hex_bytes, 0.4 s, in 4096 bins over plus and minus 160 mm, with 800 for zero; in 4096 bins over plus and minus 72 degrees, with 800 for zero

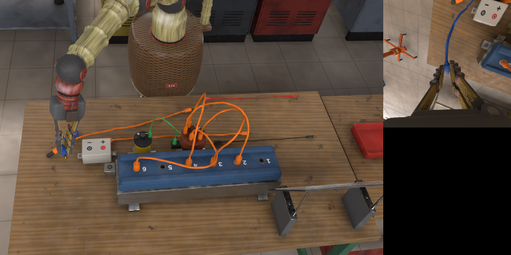R -279 1118 775, -13 95 -28, 87 25 43, 15. Base. Camera 2262, 9 78 62, 99 -11 0

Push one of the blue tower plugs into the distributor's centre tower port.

9058582D986487D6F9FFB800800800
